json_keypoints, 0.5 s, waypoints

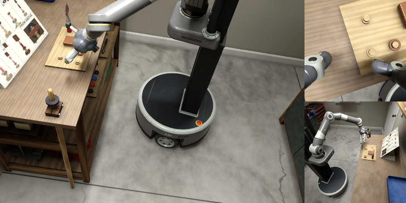R 524 523 973, 50 -12 -85, -18 -98 3, 59, tips 0 -49 175, 30 124 157, 0 33 161, -30 125 157. Base. Camera 30 1438 1914, 7 -63 -77, -96 -25 12
{"arm": {"points": [463.0, 537.1, 1075.9, 530.8, 561.4, 972.1, 516.3, 483.9, 974.5], "thumb": [0.0, -48.7, 174.8], "index": [30.3, 124.4, 156.6], "middle": [0.0, 33.5, 161.2], "ring": [-30.3, 124.9, 156.6]}, "base": [0.0, 0.0, 0.000]}

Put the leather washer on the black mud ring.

{"arm": {"points": [496.6, 462.8, 1024.7, 564.3, 454.3, 921.2, 531.5, 400.7, 923.2], "thumb": [0.0, -39.0, 164.8], "index": [30.3, 122.9, 158.6], "middle": [0.0, 29.5, 159.5], "ring": [-30.3, 121.9, 159.6]}, "base": [0.2, 0.0, 0.000]}
